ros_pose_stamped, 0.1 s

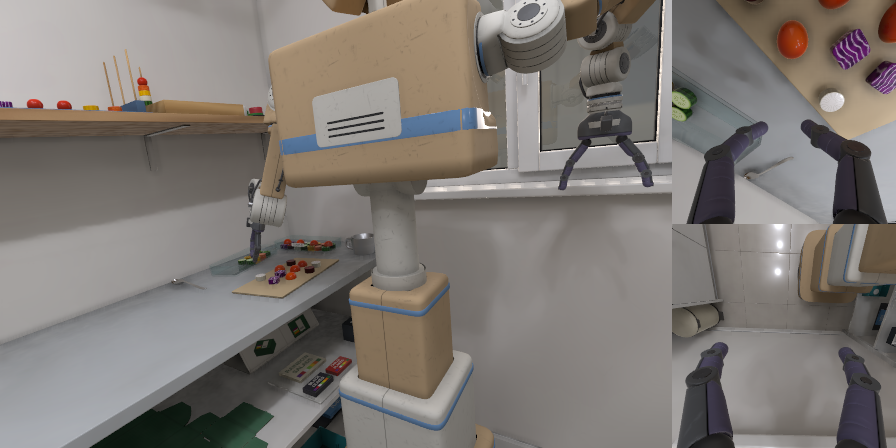R 248 -382 262, 0 0 -100, 0 100 0, 126, tips 0 -74 146, 0 74 147. L 78 594 80, -15 21 -97, -55 -83 -10, 38, tips 0 28 146, 0 -27 147. Base. Camera -714 -370 381, 79 59 -18, 58 -81 -12
right_pose: {position: {x: 0.2476, y: -0.3824, z: 0.2621}, orientation: {x: 0.000, y: -1.000, z: 0.000, w: 0.001}}
right_gripper: {position: 0.1261}
right_thumb: {thumb_x: 0.0000, thumb_y: -0.0744, thumb_z: 0.1461}
right_index: {index_x: 0.0000, index_y: 0.0736, index_z: 0.1467}
left_pose: {position: {x: 0.0776, y: 0.5945, z: 0.0796}, orientation: {x: -0.952, y: 0.278, z: 0.102, w: 0.081}}
left_gripper: {position: 0.0380}
left_thumb: {thumb_x: 0.0000, thumb_y: 0.0280, thumb_z: 0.1462}
left_index: {index_x: 0.0000, index_y: -0.0266, index_z: 0.1471}
base: {forward: 0.0000, left: 0.0000, turn_left: 0.000}

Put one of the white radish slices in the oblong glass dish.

right_pose: {position: {x: 0.2476, y: -0.3827, z: 0.2620}, orientation: {x: 0.000, y: -1.000, z: -0.001, w: 0.001}}
left_pose: {position: {x: 0.0533, y: 0.5484, z: 0.0771}, orientation: {x: -0.951, y: 0.269, z: 0.135, w: 0.069}}
left_gripper: {position: 0.0386}
left_thumb: {thumb_x: 0.0000, thumb_y: 0.0279, thumb_z: 0.1462}
left_index: {index_x: 0.0000, index_y: -0.0263, index_z: 0.1470}
